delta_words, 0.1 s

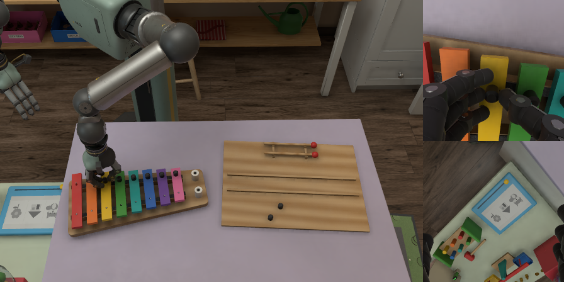R -610 1005 954, 0 100 0, 78 0 -63, 126, tips 0 -75 145, 23 74 147, 0 74 147, -23 74 147. L -322 1133 747, -3 100 -1, 98 3 18, 12, tips 0 14 145, 23 -9 145, 0 -16 147, -23 -10 146. Base. Camera 1210, 0 79 62, 100 -1 0

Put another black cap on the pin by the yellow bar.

R right 0 L down 1 open 1t500501500i500499500m500499500r500498500 B500500500
